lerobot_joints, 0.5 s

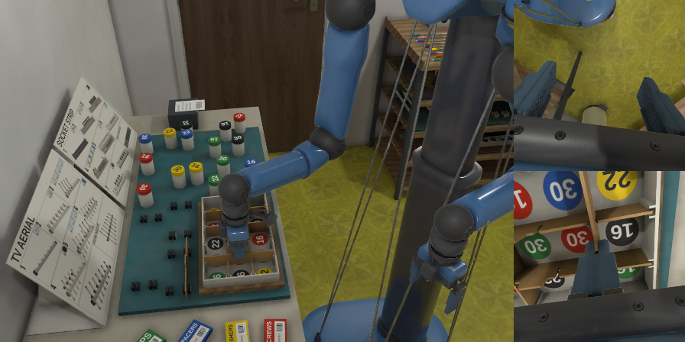R joints -4 1 99 0 -100 34, 440 -189 77, 0 0 -100, 50 87 0, 2. L joints -3 -45 138 0 -93 0, 169 211 117, 0 0 -100, 5 100 0, 94. Torso joints 831. Base. Camera 885 564 1042, -44 -65 -62, -81 58 -3
{"right_j1.pos": -4.1, "right_j2.pos": 0.9, "right_j3.pos": 98.9, "right_j4.pos": 0.2, "right_j5.pos": -100.0, "right_j6.pos": 33.9, "right_grip.pos": 2, "left_j1.pos": -3.0, "left_j2.pos": -44.7, "left_j3.pos": 137.6, "left_j4.pos": 0.1, "left_j5.pos": -93.1, "left_j6.pos": -0.1, "left_grip.pos": 100, "t1.pos": 830.8, "forward.pos": 0.0, "left.pos": 0.0, "turn_left.pos": 0.0}

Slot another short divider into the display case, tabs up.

{"right_j1.pos": -4.1, "right_j2.pos": 0.8, "right_j3.pos": 96.6, "right_j4.pos": 0.2, "right_j5.pos": -97.7, "right_j6.pos": 33.9, "right_grip.pos": 0, "left_j1.pos": -3.0, "left_j2.pos": -44.7, "left_j3.pos": 137.6, "left_j4.pos": 0.1, "left_j5.pos": -93.2, "left_j6.pos": 0.0, "left_grip.pos": 100, "t1.pos": 830.6, "forward.pos": -0.1, "left.pos": 0.0, "turn_left.pos": 0.0}
